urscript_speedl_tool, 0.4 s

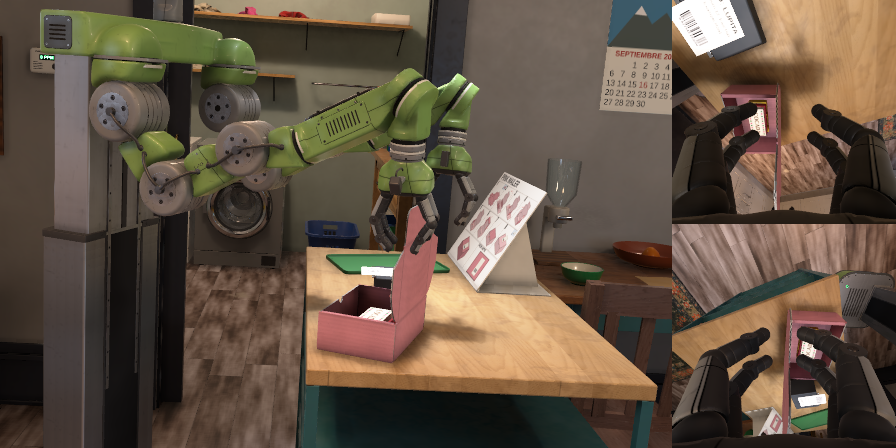R 136 276 1351, 5 99 13, -96 1 28, 29, tips 18 -23 147, 18 22 147, -18 22 147, -18 -22 147. L 241 275 1634, -5 99 -14, 93 0 -37, 60, tips 18 38 147, 18 -38 147, -18 -38 147, -18 37 147. Base. Camera 1364, 1 18 98, 100 -6 0

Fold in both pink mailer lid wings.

speedl(in_tool([-0.001, 0.005, -0.003, 0.00, 0.00, 0.00]), a=5) # right
rq_move(196) # right
set_thumb([0.000, 0.000, 0.000]) # right
set_index([0.000, 0.000, 0.000]) # right
set_middle([0.000, 0.000, 0.000]) # right
set_ring([0.000, 0.000, 0.000]) # right
speedl(in_tool([-0.003, -0.004, -0.004, 0.00, 0.00, 0.00]), a=5) # left
rq_move(132) # left
set_thumb([0.000, 0.000, 0.000]) # left
set_index([0.000, 0.000, 0.000]) # left
set_middle([0.000, 0.000, 0.000]) # left
set_ring([0.000, 0.000, 0.000]) # left
set_base([0.000, 0.000, 0.000])
